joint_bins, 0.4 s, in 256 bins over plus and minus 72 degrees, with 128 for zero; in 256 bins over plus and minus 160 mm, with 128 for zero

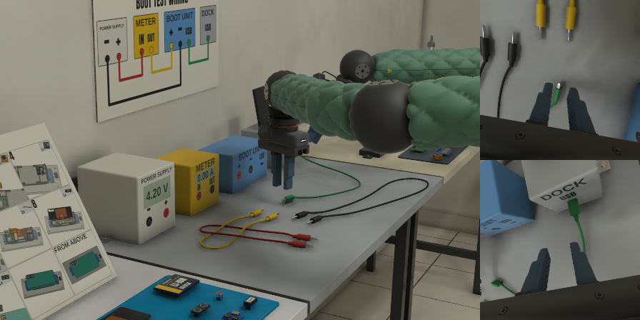R joints 45 73 -48 100 -106 59 -135, 806 -569 853, 49 15 -86, -28 -90 -32, 30. L joints 82 -5 -92 62 -97 85 -56, 838 -289 816, 0 0 -100, 84 -54 0, 22. Torso joints 609. Base. Camera 587 1404 1349, 19 -94 -27, -98 -20 1

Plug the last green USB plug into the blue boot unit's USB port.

111 140 135 137 165 95 120 69 128 128 128 128 128 128 128 51 128 128 128 128
